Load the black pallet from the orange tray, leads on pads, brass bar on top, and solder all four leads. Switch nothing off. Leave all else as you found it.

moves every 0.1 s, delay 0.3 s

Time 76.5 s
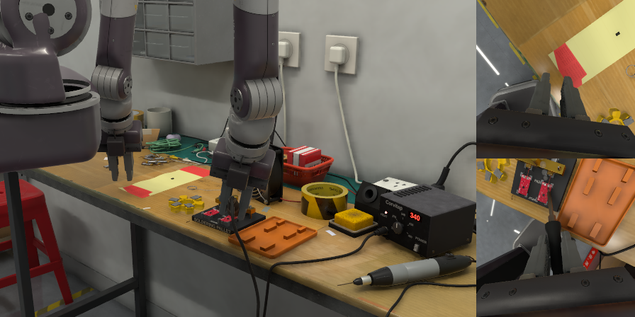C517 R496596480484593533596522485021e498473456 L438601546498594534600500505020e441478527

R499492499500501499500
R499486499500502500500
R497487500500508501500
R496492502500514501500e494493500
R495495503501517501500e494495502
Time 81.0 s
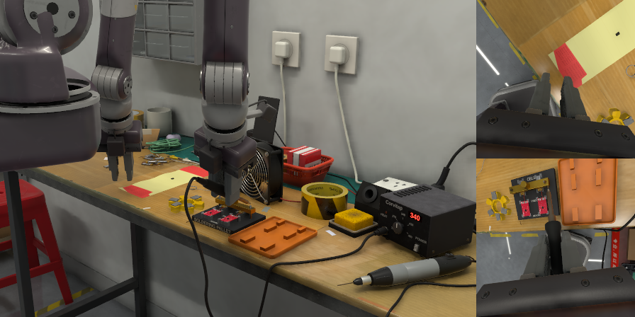C517 R493590482498592538577526442021e489467456 L438601546498594534600500505020e441478527

R507494500500504500500
R516488502500508500500
R528482503500512501500
R539478504501516501500
R546481505501518501500
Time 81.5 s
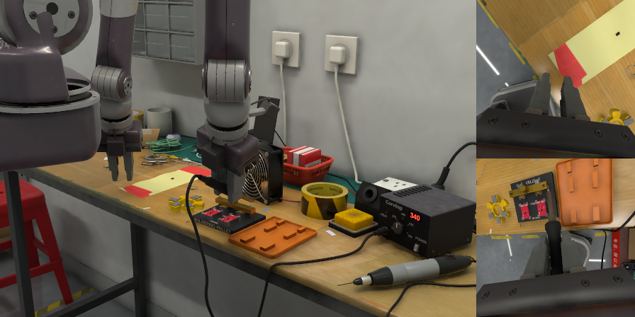C517 R497587483500592538574526438021e490465455 L438601546498594534600500505020e441478527

R550485506501517501500
R552490507501516501500
R551495508501515500500
R544503511501511500500
R536508514501506500500
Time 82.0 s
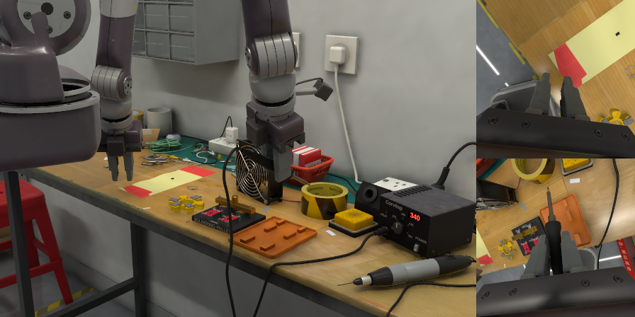C517 R519579485508592538553528420021e494460452 L438601546498594534600500505020e441478527

R525510513501503499500
R516509511
R507505506
hold
hold
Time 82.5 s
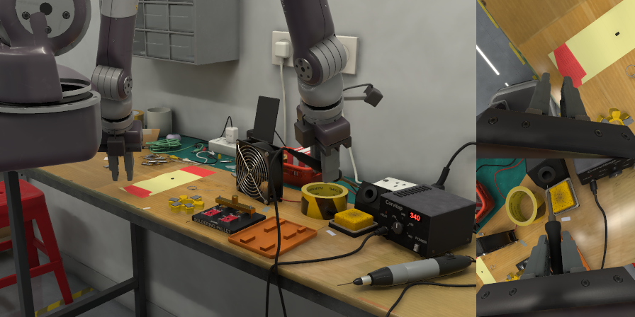C517 R539583492514592538541529414021e503469454 L438601546498594534600500505020e441478527

hold
R499499500
hold
hold
R502501502499500501500
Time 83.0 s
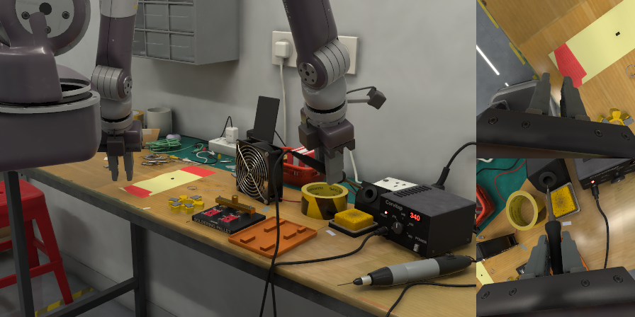C517 R540584493514591538542529414021e503470454 L438601546498594534600500505020e441478527

R506504505
R511508508
R515510511
R517511512
R517511512
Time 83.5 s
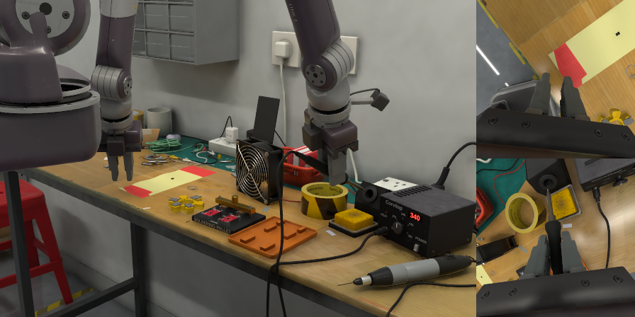C517 R542585494513592537541529414021e504471455 L438601546498594534600500505020e441478527

R515510511
R511508509
R510506508
R509505506
R507505506
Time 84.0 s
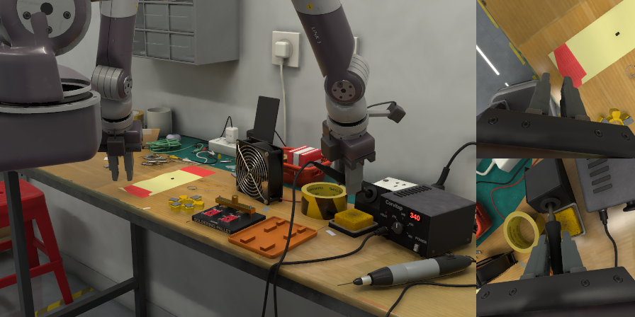C517 R551592501513592537541529414021e508484458 L438601546498594534600500505020e441478527

R507505506
R505504505502500498500
R501503501503500496500
R500501499
R499500498500500499519
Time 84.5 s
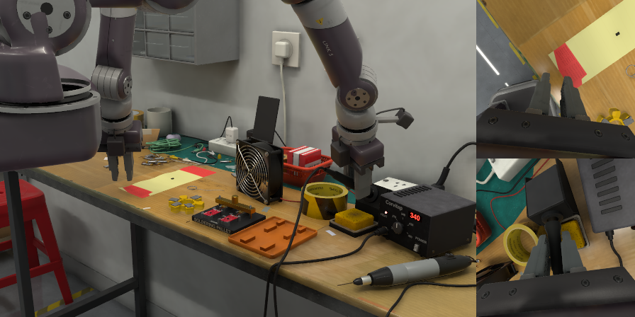C517 R556596505514591538541530414021e509490459 L438601546498594534600500505020e441478527

R499499499500500500500
hold
hold
hold
hold
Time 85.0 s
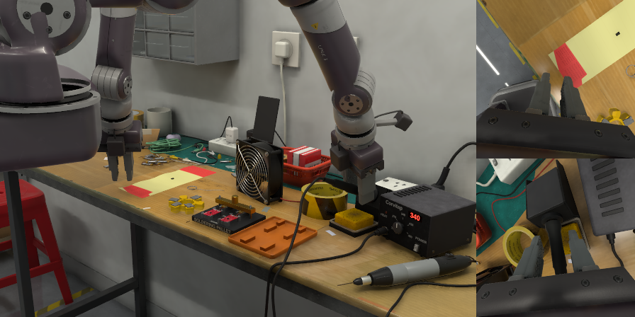C517 R556596505516590539542530414040e509490459 L438601546498594534600500505020e441478527

R498494496
R496486493
R494476489
R491469484
R486468480
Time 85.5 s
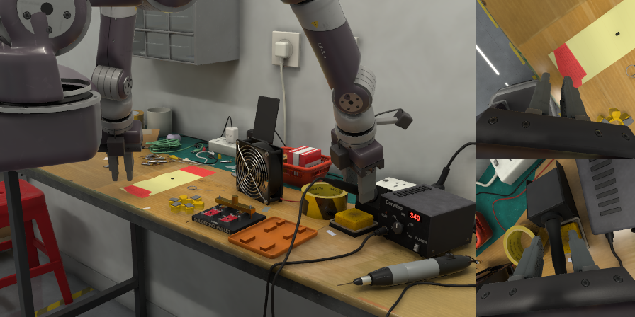C517 R555594503516590540542530414040e509487458 L438601546498594534600500505020e441478527

R483470478
R485478482
R489487488
R493494494
hold
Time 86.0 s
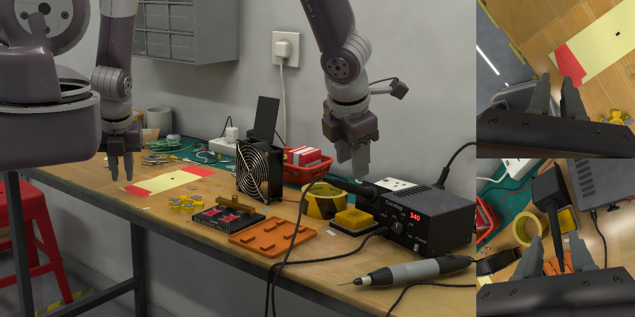C517 R550579495517590540542530414040e505472453 L438601546498594534600500505020e441478527

R499499499
hold
hold
hold
hold
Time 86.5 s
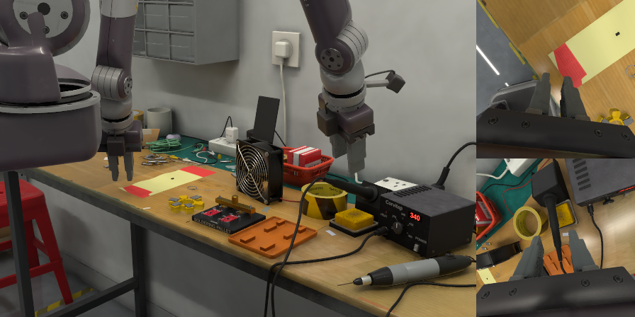C517 R548577493516590539542530414040e504467451 L438601546498594534600500505020e441478527

hold
hold
hold
hold
hold
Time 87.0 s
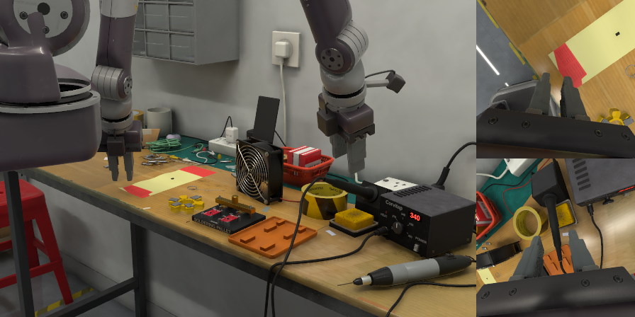C517 R548577493516590539542530414040e504467451 L438601546498594534600500505020e441478527

hold
hold
hold
hold
hold
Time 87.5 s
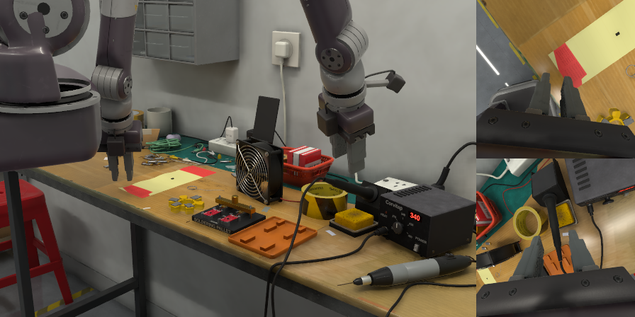C517 R548577493516590539542530414040e504467451 L438601546498594534600500505020e441478527

hold
hold
hold
hold
hold
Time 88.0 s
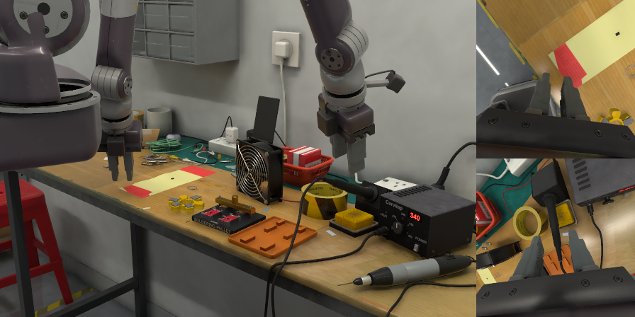C517 R548577493516590539542530414040e504467451 L438601546498594534600500505020e441478527

done
